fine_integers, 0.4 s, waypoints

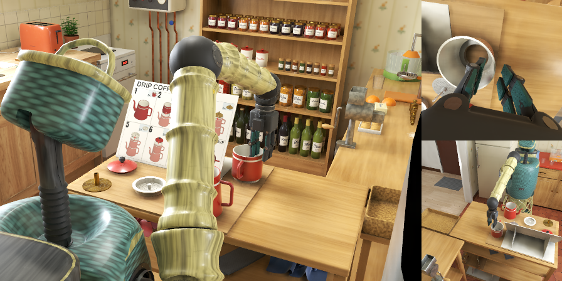R 873 -237 117, 0 0 -100, -34 -94 0, 36. Base. Camera -508 -386 731, 90 21 -39, 24 -97 4
87292,-23656,11714,-30932,5480,48,3552,0,0,0

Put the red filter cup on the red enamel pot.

87344,-23712,9741,-30942,5445,37,3552,20,0,-4
